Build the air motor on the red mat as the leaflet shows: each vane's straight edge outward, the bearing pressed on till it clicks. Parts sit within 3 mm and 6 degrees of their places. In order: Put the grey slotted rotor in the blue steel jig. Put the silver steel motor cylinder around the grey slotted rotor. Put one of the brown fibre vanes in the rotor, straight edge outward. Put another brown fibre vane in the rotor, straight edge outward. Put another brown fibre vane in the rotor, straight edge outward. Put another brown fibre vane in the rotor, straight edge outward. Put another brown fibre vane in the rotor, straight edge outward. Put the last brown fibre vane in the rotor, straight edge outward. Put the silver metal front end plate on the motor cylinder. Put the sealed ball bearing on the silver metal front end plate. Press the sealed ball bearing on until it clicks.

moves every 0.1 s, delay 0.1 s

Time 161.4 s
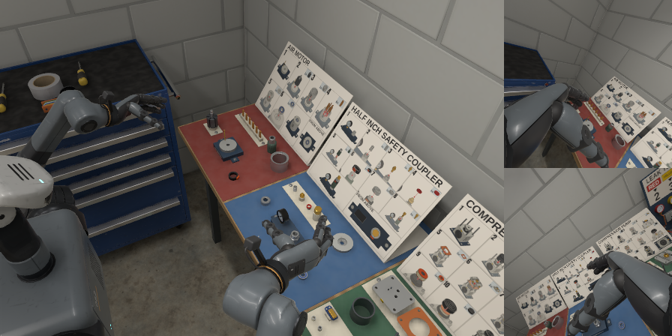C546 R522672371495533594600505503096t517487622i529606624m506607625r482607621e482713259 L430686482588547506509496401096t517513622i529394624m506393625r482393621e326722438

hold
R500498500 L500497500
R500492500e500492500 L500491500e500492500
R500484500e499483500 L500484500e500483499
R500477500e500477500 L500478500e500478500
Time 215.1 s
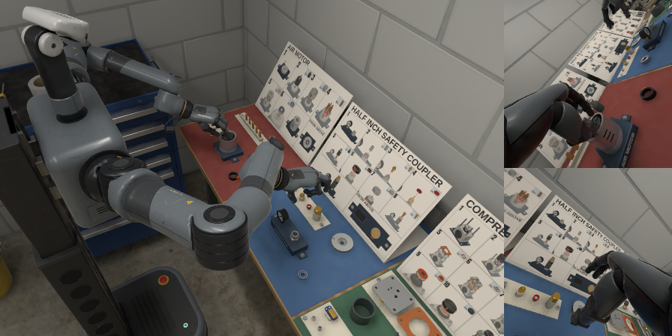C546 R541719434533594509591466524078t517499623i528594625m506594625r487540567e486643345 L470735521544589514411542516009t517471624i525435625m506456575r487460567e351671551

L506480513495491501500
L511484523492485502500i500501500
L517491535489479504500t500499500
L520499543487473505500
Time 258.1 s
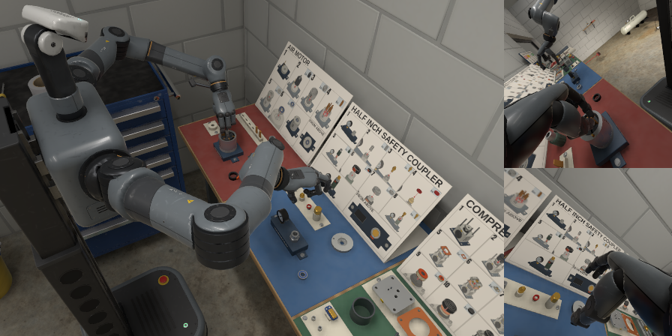C546 R541719434533594509591466524078t517499623i528594625m506594625r487540567e486643345 L472739526502599486464514592000t518455621i525442622m506456575r487460567e383667555

hold
hold
hold
Lt499510503i500501500
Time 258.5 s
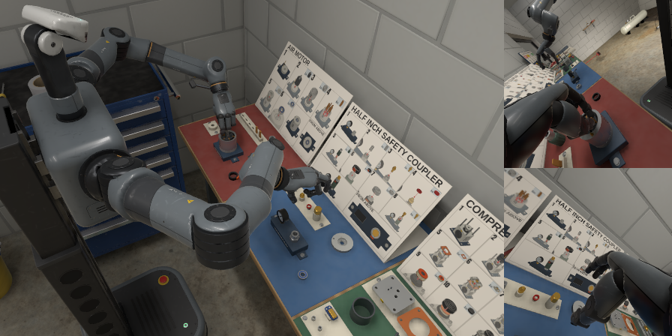C546 R541719434533594509591466524078t517499623i528594625m506594625r487540567e486643345 L472739526502599486464514592000t518455621i525442622m506456575r487460567e383668555

Lt498513504i500501500
Lt499513503i500500499
L500500500t499505501i500500499
Lt500497499i500500501
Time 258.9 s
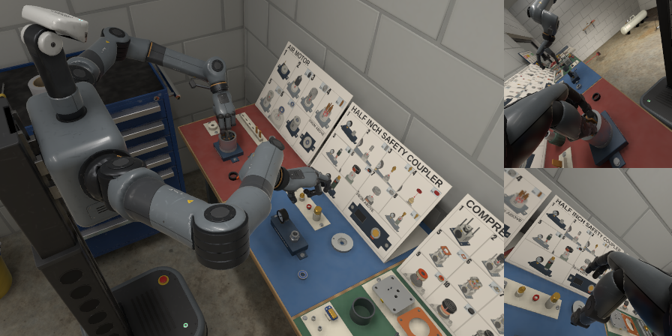C546 R541719434533594509591466524078t517499623i528594625m506594625r487540567e486643345 L472739526502599486464514592003t516468625i525441622m506456575r487460567e383668555

L500500500499500500500t501494499i500500501
Lt501494499
hold
hold
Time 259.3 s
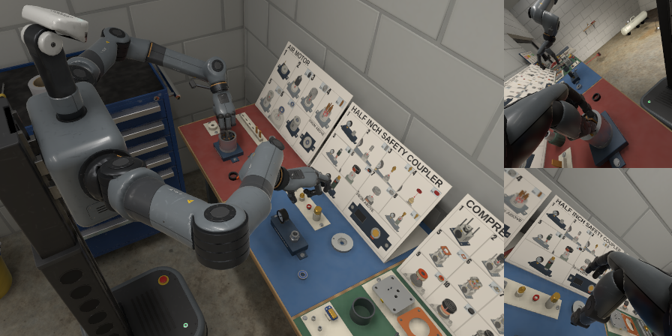C546 R541719434533594509591466524078t517499623i528594625m506594625r487540567e486643345 L472739526502599485464515592000t517461624i525441623m506456575r487460567e383668555

L500496500t500510500i501495502
L500491500
L500483500501502500500
L501478500501506499500
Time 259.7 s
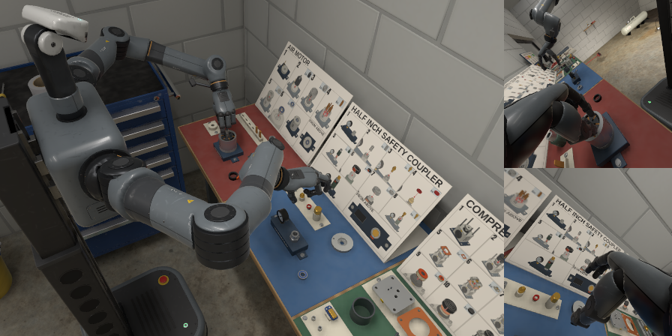C546 R541719434533594509591466524078t517499623i528594625m506594625r487540567e486643345 L472735526502599486465514592007t517470624i525437625m506456575r487460567e383666555

L504479501501514498500
L506483503501524497500
L509490506503535496500
L511497507504543495500
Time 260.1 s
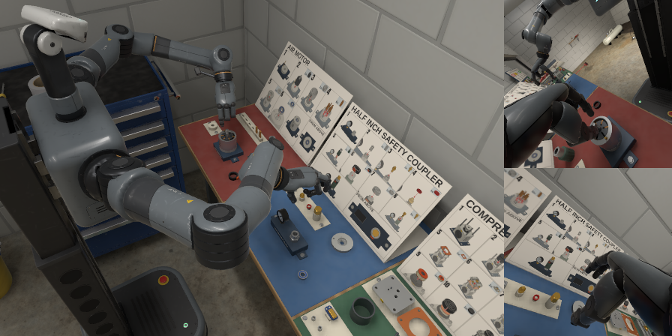C546 R541719434533594509591466524078t517499623i528594625m506594625r487540567e486643345 L475728527504599487499513599009t517471624i525436625m506456575r487460567e393665553

L513500507505547495500
L512501507505549495500
L512500507505549496500
L512500507506549496500
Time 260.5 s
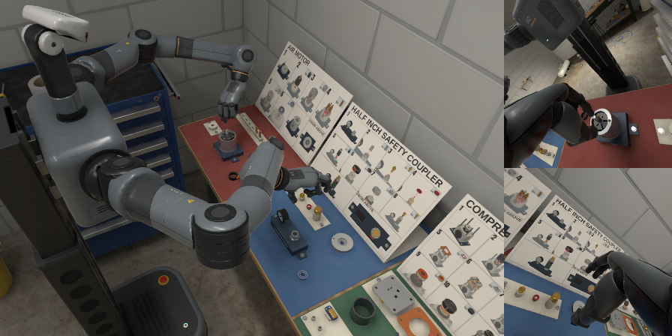C546 R541719434533594509591466524078t517499623i528594625m506594625r487540567e486643345 L480729531505599490565504576009t517471624i525436625m506456575r487460567e413665544

L512500507507550496500
L512501508507550496500
Re499500500 L512501508507549497500e519482483
L512502508507549498500e514481487
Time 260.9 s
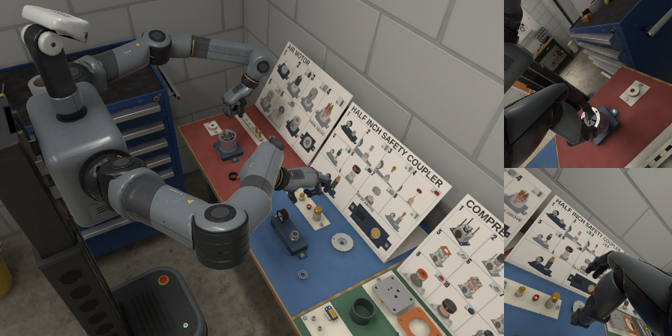C546 R541719434533594509591466524078t517499623i528594625m506594625r487540567e486643345 L485730534507600494599494512009t517471624i525436625m506456575r487460567e424659536

L512505508507549498500
L512507508507550498500
L512511508508550498500
L512514508508549499500
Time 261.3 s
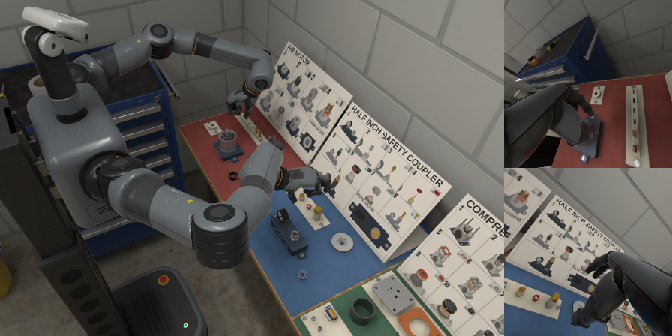C546 R541719434533594509591466524078t517499623i528594625m506594625r487540567e486643345 L490733537508600498581492442009t517471624i525436625m506456575r487460567e425652535

L512516508508549500500
L513516508508550500500
L512516508508550500500
L511516507508549500500
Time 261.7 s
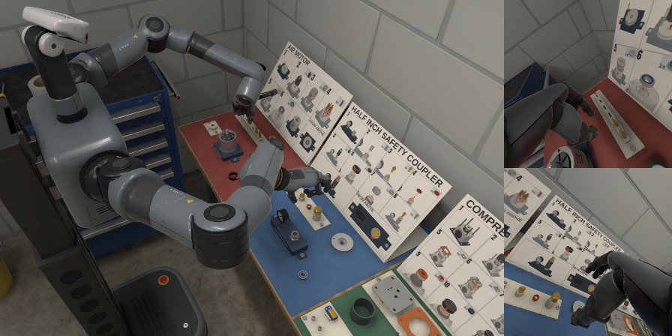C546 R541719434533594509591466524078t517499623i528594625m506594625r487540567e486643345 L496740541510599502521500402009t517471624i525436625m506456575r487460567e422648537

L511517507508548501500
L511517507508546502500
L509517506506538501500
L506517504504528501500e495501504
